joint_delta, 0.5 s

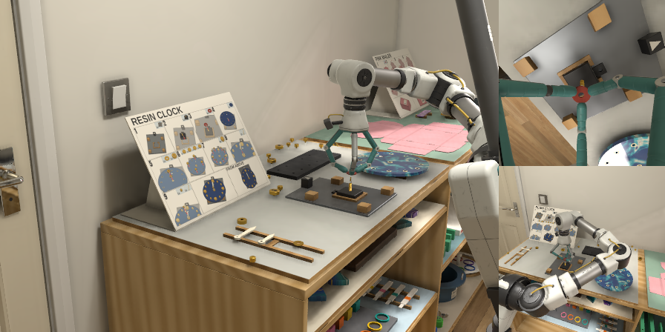R joints 130 45 -89 108 -71 100 -58, 509 -124 895, 0 0 -100, 55 -83 0, 20, tips 0 -15 167, 15 8 167, -15 9 167. Torso joints 127. Base. Camera -227 1236 1418, 60 -74 -30, -78 -63 0

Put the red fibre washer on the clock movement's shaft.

R481504493511482484502485t500503499i495497498m505497498
